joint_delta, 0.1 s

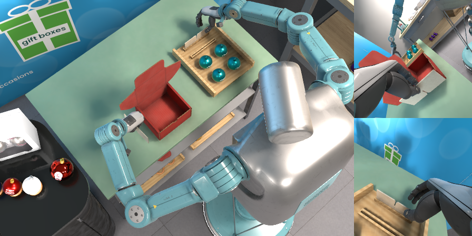R joints 79 27 -93 48 90 -30 20, 688 -200 91, -2 31 -95, 100 7 0, 26, tips 15 26 124, 24 67 125, 7 67 125. L joints 26 55 -13 100 93 -77 -65, 457 314 166, 15 -7 -99, -19 98 -10, 0, tips 16 -39 124, 22 -51 126, 4 -54 125. Torso joints 292. Base. Camera -113 542 1736, 30 -22 -93, -60 -80 0

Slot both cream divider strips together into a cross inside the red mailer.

R492493506485507503485497t500503500i500499500m500497500 L500500500499500499501501t502488496i499509496m500502499 B500500500
